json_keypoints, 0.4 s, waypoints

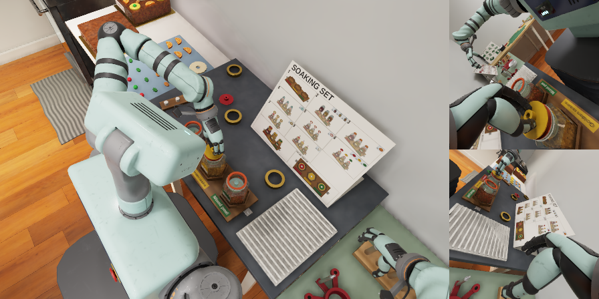R 442 -371 1053, 0 0 -100, 51 86 0, 67, tips 13 0 104, 20 79 106, 6 79 106. L 337 127 988, 0 0 -100, 2 100 0, 13, tips 12 -27 104, 20 -52 105, 6 -51 105. Base. Camera 65 -275 1745, 33 42 -84, 81 -59 2
{"right": {"points": [442.2, -370.3, 1172.7, 420.0, -407.9, 1052.8, 464.6, -333.6, 1052.6], "thumb": [12.8, -0.2, 104.5], "index": [19.6, 78.6, 105.6], "middle": [5.6, 79.5, 105.6]}, "left": {"points": [337.9, 126.8, 1108.1, 337.6, 142.8, 988.0, 337.1, 110.3, 988.1], "thumb": [11.9, -26.7, 104.2], "index": [19.5, -52.3, 105.0], "middle": [5.8, -51.4, 105.5]}, "base": [0.0, 0.0, 0.000]}

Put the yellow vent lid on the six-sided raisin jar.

{"right": {"points": [442.2, -370.2, 1172.8, 420.0, -407.8, 1052.9, 464.6, -333.5, 1052.7], "thumb": [12.8, -0.3, 104.5], "index": [19.6, 78.7, 105.6], "middle": [5.5, 80.2, 105.5]}, "left": {"points": [337.4, 127.3, 1100.7, 337.1, 137.1, 980.7, 336.7, 117.1, 980.7], "thumb": [11.9, -29.7, 104.2], "index": [19.5, -51.3, 105.0], "middle": [5.7, -49.4, 105.4]}, "base": [0.0, -0.1, 0.000]}
